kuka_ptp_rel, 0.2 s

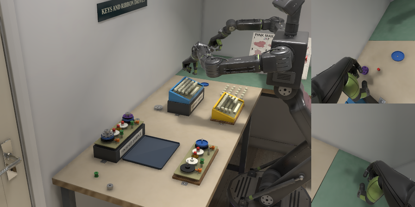R joints 106 76 -107 97 67 -61 48, 523 -459 999, 0 0 -100, 94 -33 1, 9, tips 17 30 106, 18 65 108, 6 43 74, -10 40 66, -22 39 59. L joints 78 9 -79 74 58 -63 32, 571 -81 941, -2 0 -100, -81 58 2, 14, tips 17 -26 107, 17 -67 108, 6 -43 74, -10 -40 66, -21 -39 60. Torso joints 425. Base. Camera -46 1935 1687, 36 -84 -41, -92 -39 0

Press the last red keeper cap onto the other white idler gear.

R: GRIP(9.2)
L: PTP_REL {A1 -2.86, A2 -5.45, A3 -1.37, A4 -8.35, A5 -2.68, A6 4.28, A7 -1.20}
L: GRIP(13.8)
